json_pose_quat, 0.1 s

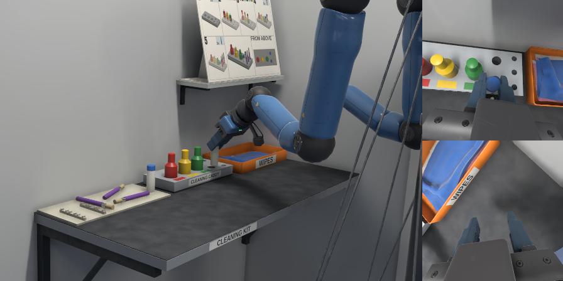R 428 -274 97, 42 0 -91, -52 -82 -24, 50. L 573 19 112, 69 -2 -72, -3 -100 -1, 23. Base. Camera -567 1476 517, 61 -77 -21, -78 -63 5
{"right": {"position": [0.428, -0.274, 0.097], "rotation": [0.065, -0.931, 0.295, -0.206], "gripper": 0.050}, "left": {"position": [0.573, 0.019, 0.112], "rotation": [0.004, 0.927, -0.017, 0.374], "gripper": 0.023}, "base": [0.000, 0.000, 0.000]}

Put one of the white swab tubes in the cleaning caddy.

{"left": {"position": [0.602, 0.008, 0.109], "rotation": [0.005, 0.927, -0.018, 0.374], "gripper": 0.000}}
